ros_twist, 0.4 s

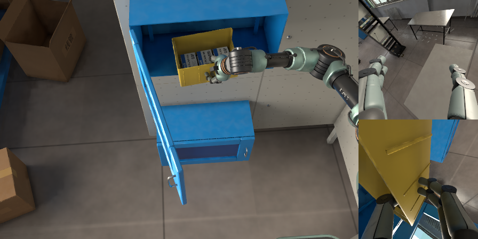R 507 -619 1271, 35 -47 -81, -8 85 -53, 1, tips 0 -12 144, 12 8 146, -12 5 146. L 432 604 1586, 56 58 -59, 45 -81 -37, 126, tips 0 75 145, 12 -74 147, -12 -74 147. Camera 605 206 2386, 2 -49 -87, -100 5 -5

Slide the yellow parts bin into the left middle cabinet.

right_twist: {linear: {x: 0.001, y: -0.075, z: -0.009}, angular: {x: 0.01, y: -0.01, z: -0.07}}
right_gripper: {position: 0.000}
right_thumb: {thumb_x: 0.000, thumb_y: 0.000, thumb_z: 0.000}
right_index: {index_x: 0.000, index_y: 0.000, index_z: 0.000}
right_middle: {middle_x: 0.000, middle_y: 0.000, middle_z: 0.000}
left_twist: {linear: {x: 0.000, y: 0.000, z: 0.000}, angular: {x: 0.00, y: 0.00, z: 0.00}}
left_gripper: {position: 0.126}
left_thumb: {thumb_x: 0.000, thumb_y: 0.000, thumb_z: 0.000}
left_index: {index_x: 0.000, index_y: 0.000, index_z: 0.000}
left_middle: {middle_x: 0.000, middle_y: 0.000, middle_z: 0.000}
